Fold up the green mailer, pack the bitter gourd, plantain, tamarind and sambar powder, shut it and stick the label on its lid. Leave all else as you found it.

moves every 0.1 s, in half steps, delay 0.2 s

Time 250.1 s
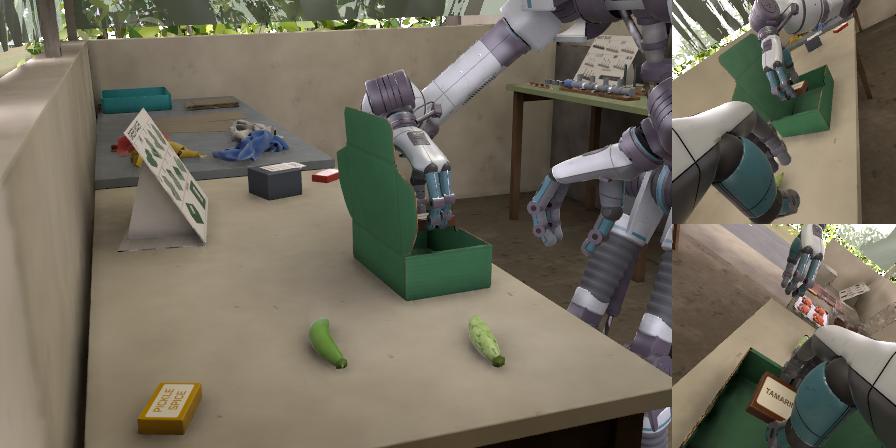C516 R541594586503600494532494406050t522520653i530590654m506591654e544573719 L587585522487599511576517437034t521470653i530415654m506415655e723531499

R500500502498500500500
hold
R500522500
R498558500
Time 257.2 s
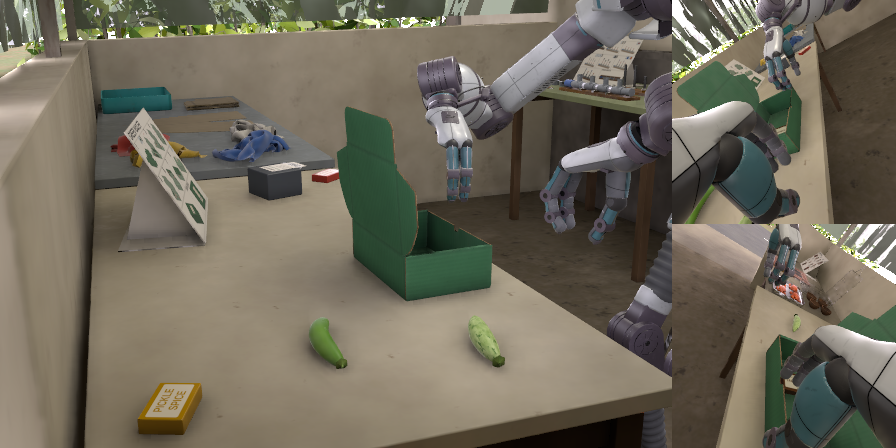C516 R558591627500600493494493400075t521510653i530606655m506606655e600568755 L595585538490598514561517423034t521470653i530415654m506415655e724531488

R456506620502540500500
R456504622502540500500t500499500
R455504625502540500500
R454506623502540500500
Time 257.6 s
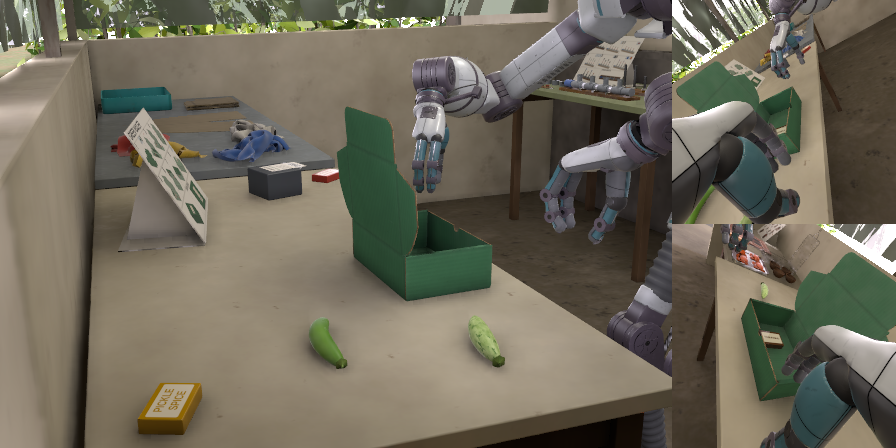C516 R549592652499600494465494406087t521504653i530612655m506612655e611560776 L595585537490598514561517423034t521470653i530415654m506415655e724531488

R454504621502542500500
R456504620502542500500e548444562
R456504620502542500500
R454506623502540500500
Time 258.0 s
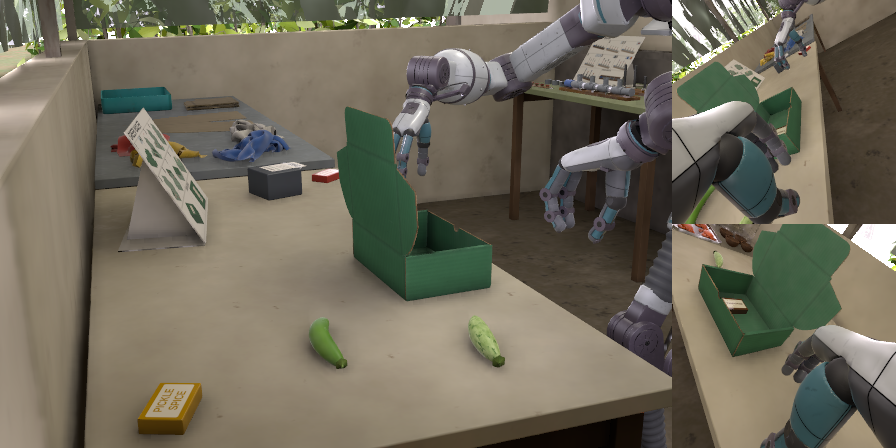C516 R540592678498600495439495421088t521503653i530612655m506612655e622548793 L595584538490598514561517423034t521470653i530415654m506415655e724531488

R454504623502540500500
R454506623504540499500
R456504620504542499500e530458527
R454504623502542500500e528470521
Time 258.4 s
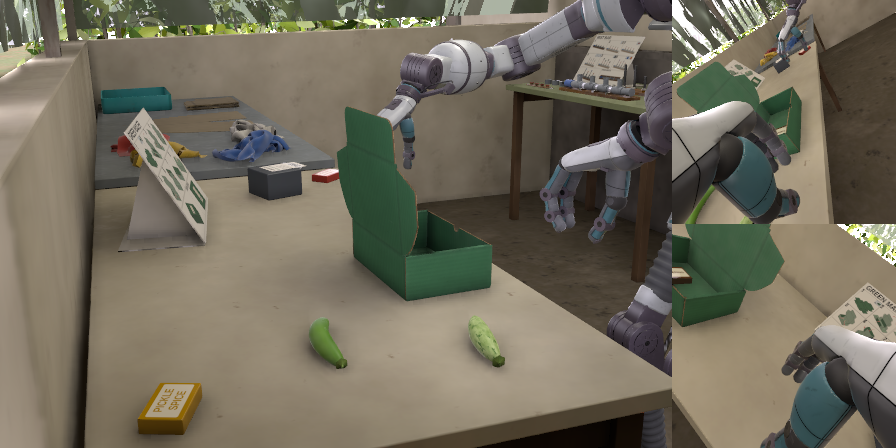C516 R530593703497600496419496442088t521503653i530612655m506612655e631535803 L595584538490598514561517423034t521470653i530415654m506415655e724531488

R454504623502542500500e527484515
R454506623502540500500
R454504623502540500500
R454508623502542498500
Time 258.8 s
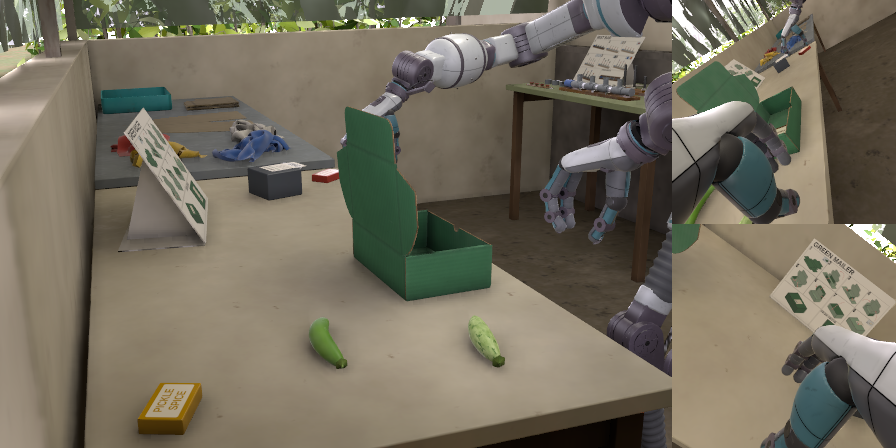C516 R521594728498600498405497468088t521503653i530612655m506612655e637528808 L595585538490599514561517423034t521470653i530415654m506415655e724531488

R454506623502542498500
R454504623504542499500
R456506622504542499500
R456506622502542500500
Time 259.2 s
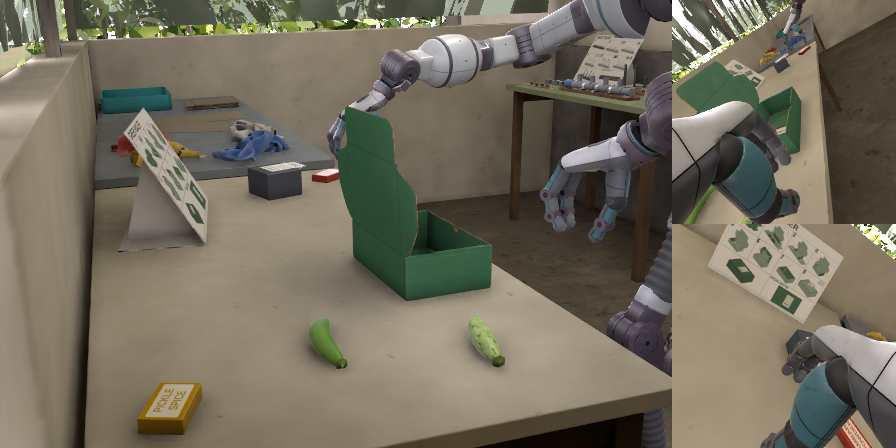C516 R511594754498600498400498496088t521503653i530612655m506612655e640530809 L595584538490599514561517423034t521470653i530415654m506415655e724531488

R454506623502542498500e480504492
R454506621502542498500e471502489
R455510616502540500500e471510485
R460520609502538500500e465522478
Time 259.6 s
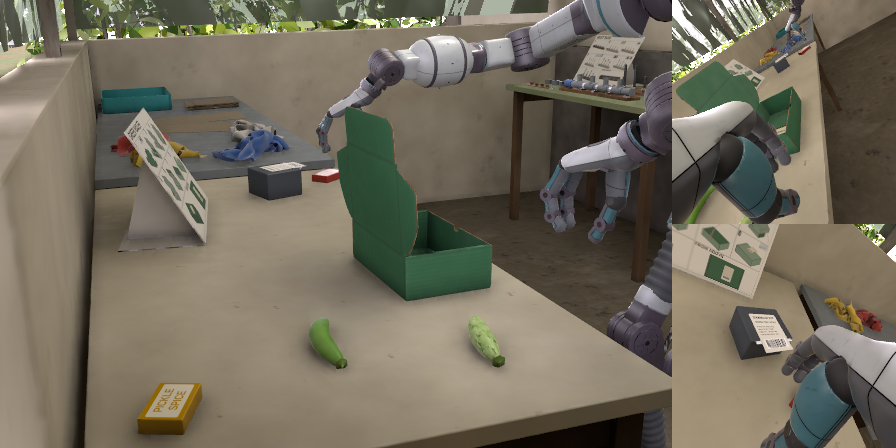C516 R502595779499600499403499526088t521503653i530612655m506612655e638531808 L595584538490599514561517423034t521470653i530415654m506415655e724531488

R466542588502532500500e468534473
R475558562502520500500
R488550531502510500500
hold
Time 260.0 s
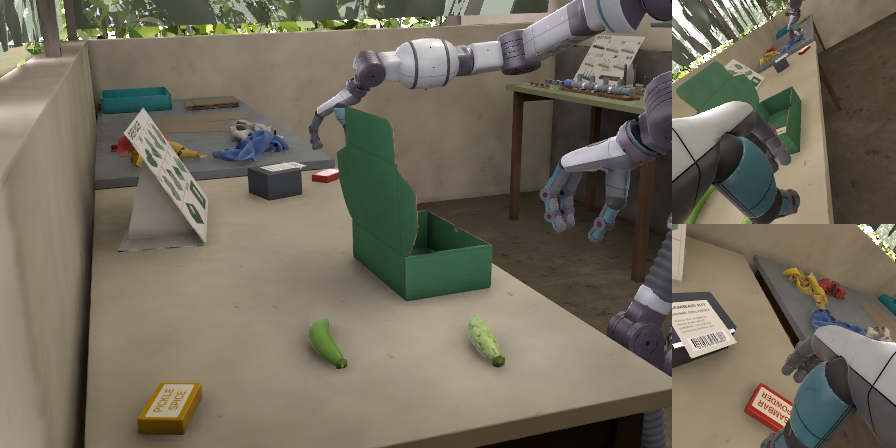C516 R494598802500600499414500550088t521504653i530612655m506612655e631535804 L595584538490599514561517423034t521470653i530415654m506415655e724531488

hold
hold
hold
hold
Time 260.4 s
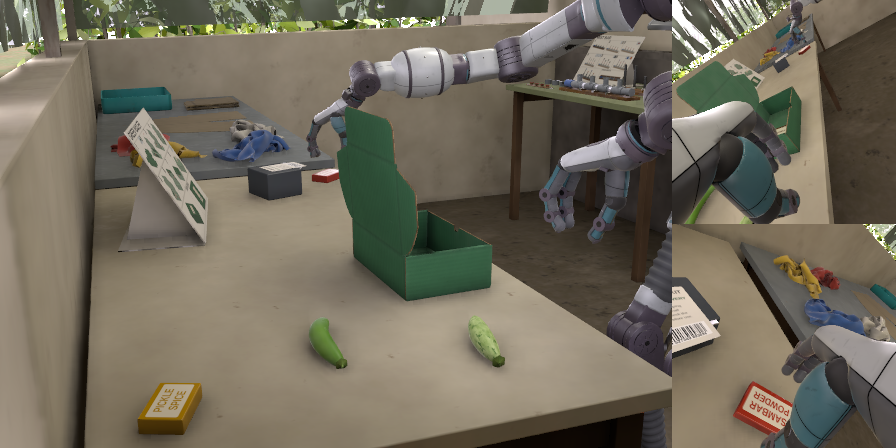C516 R492604806500600499416500554088t521504653i530612655m506612655e629538801 L595584538490599514561517423034t521470653i530415654m506415655e724531488

R498504500
hold
hold
hold
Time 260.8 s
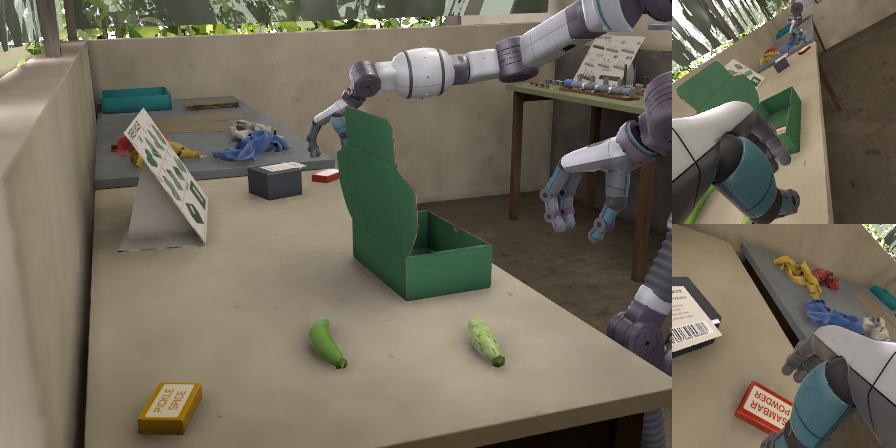C516 R492605806500600500416500554088t521504653i530612655m506612655e629539801 L595584538490599514561517423034t521470653i530415654m506415655e724531488

R496534509
R489564518
R491576516
R493558507t500502500i500498500m500498500
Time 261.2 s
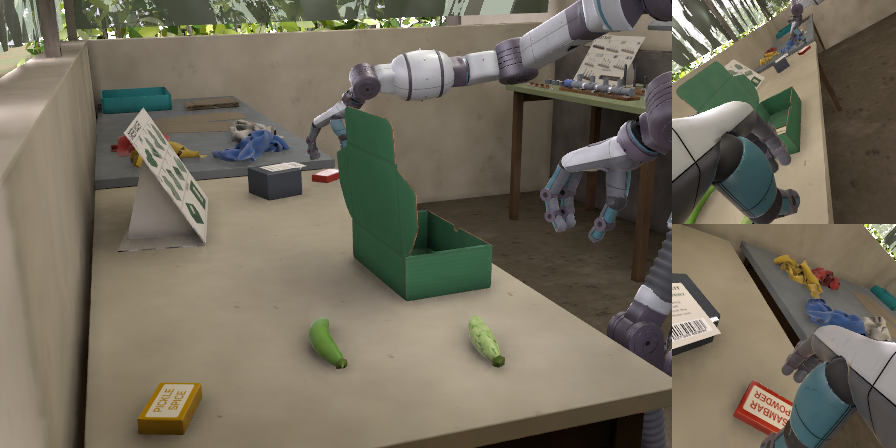C516 R492609807500600500416500554088t521504653i530612655m506612655e629540801 L596584538490599514561517423034t521470653i530415654m506415655e724531488

R500544500i500499500m500499500
R502526500t500508501i500495501m500497500
R502514500t500502500i500498500
Rt500505500i500497500
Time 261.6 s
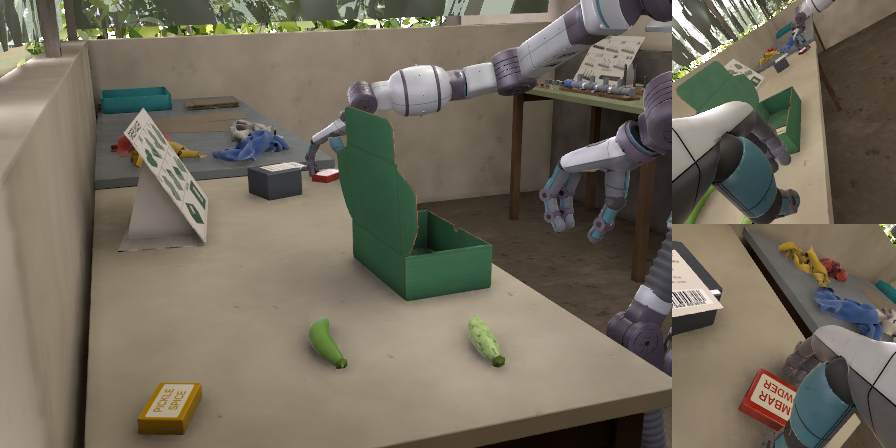C516 R491620808500600500416500554085t521505653i530611655m506611655e627547796 L595584538490599514561517423034t521470653i530415654m506415655e724531488

Rt500508500i500495500m500496500
Rt501511500i500493500m500494500
Rt501516499i500490499m500492499
Rt501517498i500490499m500492499
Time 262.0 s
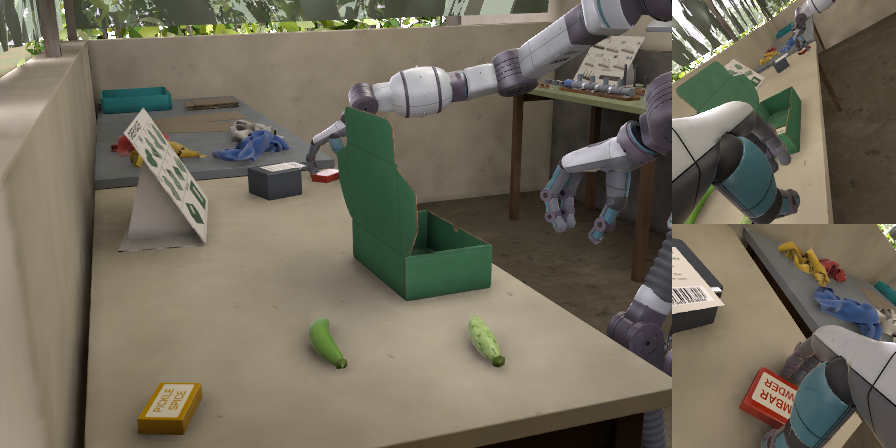C516 R491620808500600500416500554077t521510654i530606655m506609654e627547796 L595585538490599514561517423034t521470653i530415654m506415655e724531488

Rt501517498i500489499m500491499
Rt501515498i500490499m500491500
Ri500489499m500492500
Rt501514498i500488499m500493500
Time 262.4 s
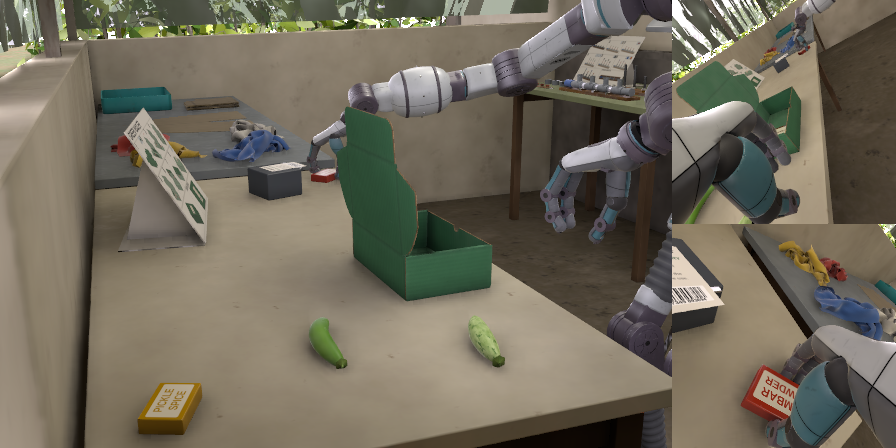C516 R491621808500600500416500554054t522523652i530597654m506599653e627547796 L595585538490599514561517423034t521470653i530415654m506415655e724531488

Rt501515498i500488499
Ri500488498m500494499
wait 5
R502472500
R504438497
R504412487500496500500
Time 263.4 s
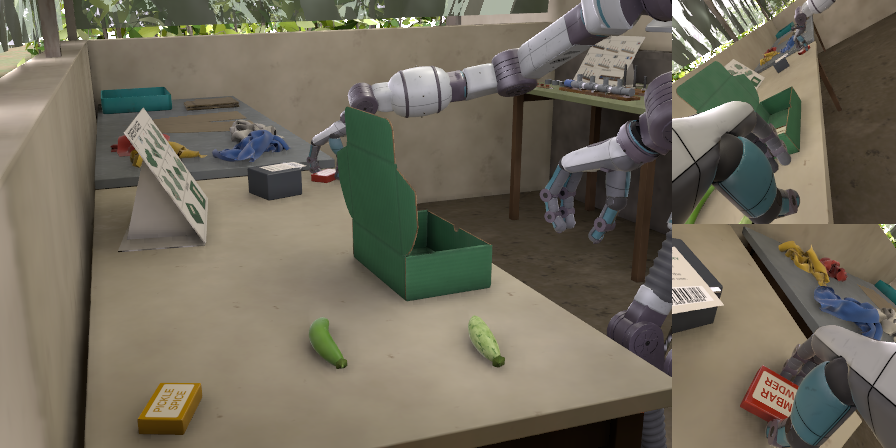C516 R491621809500600500416500554052t522523653i530595654m506596654e627547796 L595585538490599514561517423034t521470653i530415654m506415655e724531488

R508412468500490500500
R512414445500476500500e515440534
R515416428500464498500
R520426411500458498500
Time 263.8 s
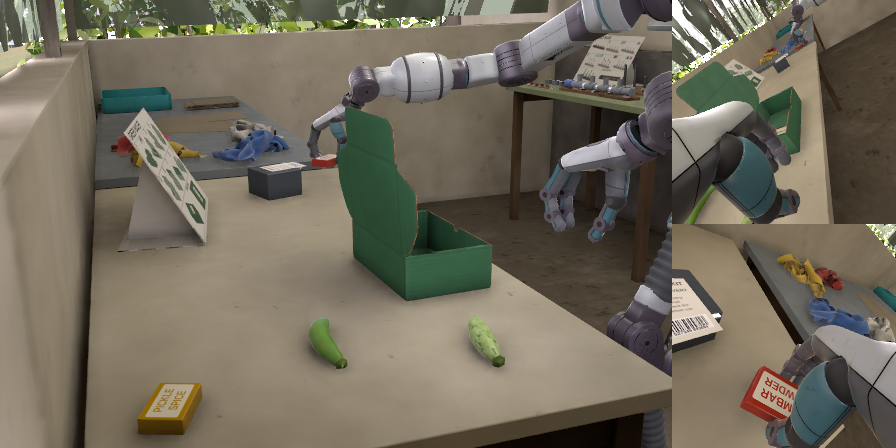C516 R492606805500600500414500551052t522522653i530595654m506596654e629540801 L595584538490599514561517423034t521470653i530415654m506415655e724531488

R523442398500458498500
R525462387500458498500
R527478383497456496500
R528492379497456496500
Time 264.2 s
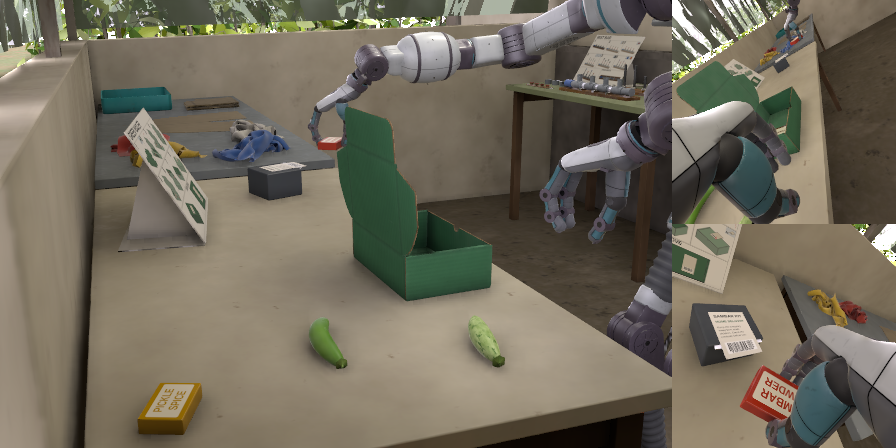C516 R495591788500600501404500527052t522522653i530595654m506596654e633528807 L595585538490599514561517423034t521470653i530415654m506415655e724531488

R527496375500458498500
R527500373500458498500t501517497i499489499
R527500373498456498500
R527500375498456498500
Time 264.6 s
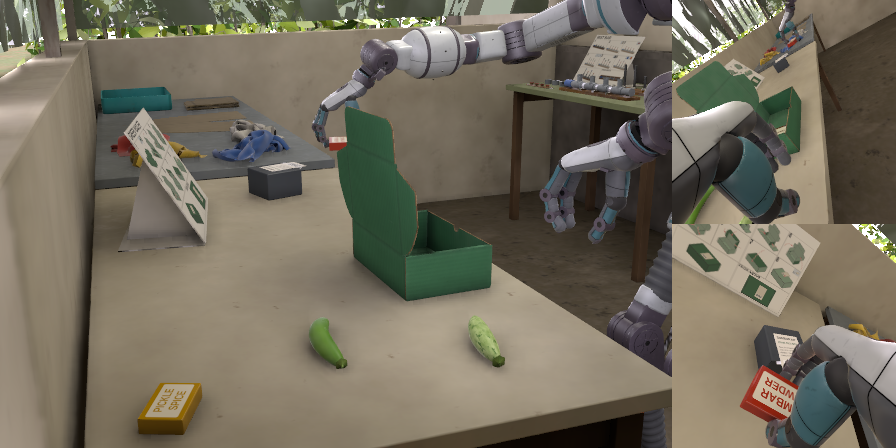C516 R501588764501600502400501497052t522522653i530595654m506596654e632526807 L595584538490599514561517423034t521470653i530415654m506415655e724531488

R527498375500456498500
R527498373500456498500
R527500373500458498500
R527500373498458498500
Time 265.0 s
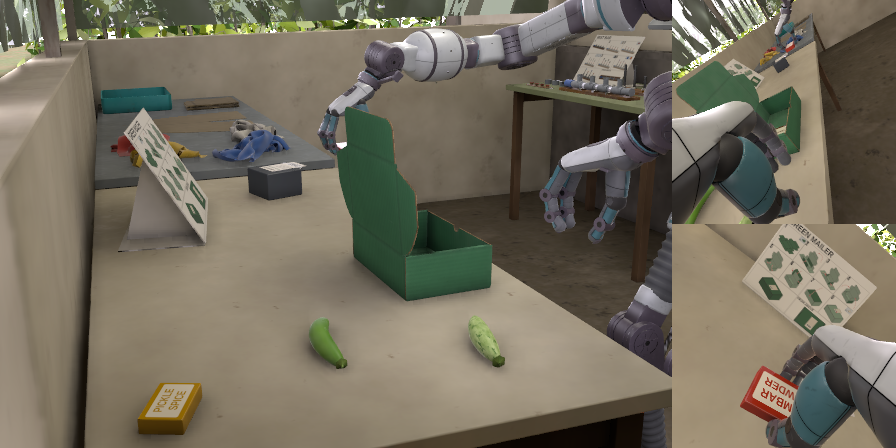C516 R506588738501600503406502467052t522522653i530595655m506596654e628531804 L595584538490599514561517423034t521470653i530415654m506415655e724531488

R527500373498456498500
R527500373500456498500
R529500372500458498500
R527498375500458498500
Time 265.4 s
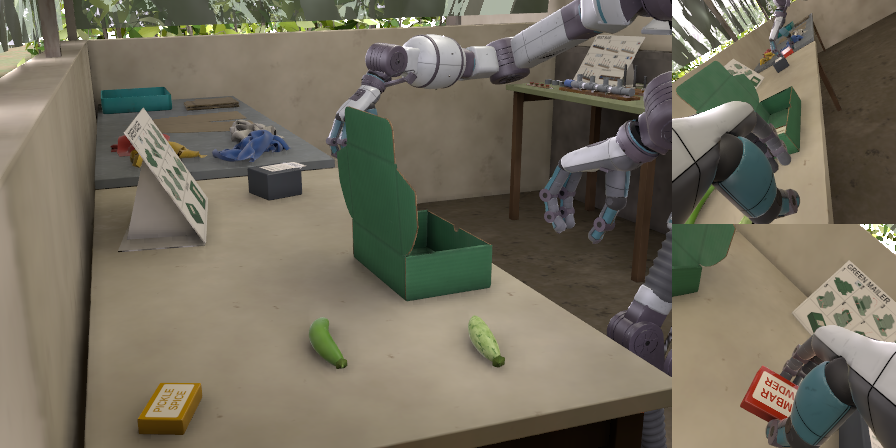C516 R512588712501600504420503440052t522522653i530595655m506596654e620540796 L595584538490599514561517423034t521470653i530415654m506415655e724531488

R527498375500458498500
R527498375500458498500
R527500375500458498500
R527500377500458498500
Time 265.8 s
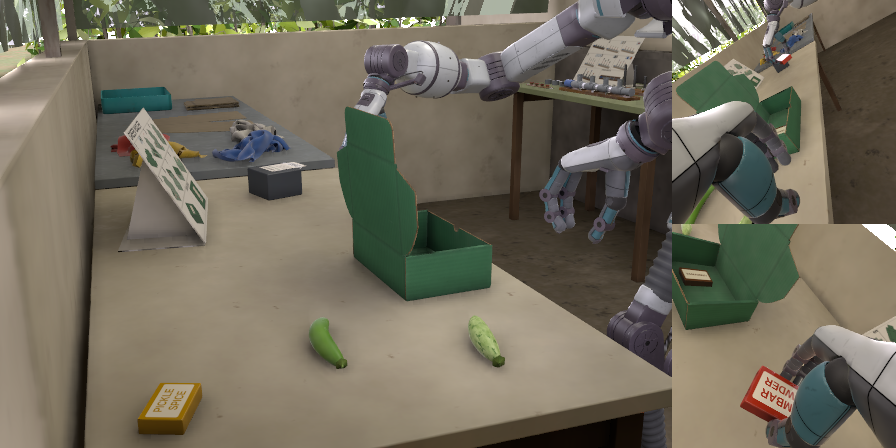C516 R517588686501600505442505419052t522522653i530595655m506596654e610550783 L595584538490599514561517423034t521470653i530415654m506415655e724531488

R527500375500458498500
R527498375500458498500
R527498377500458500500
R527500377500458500500
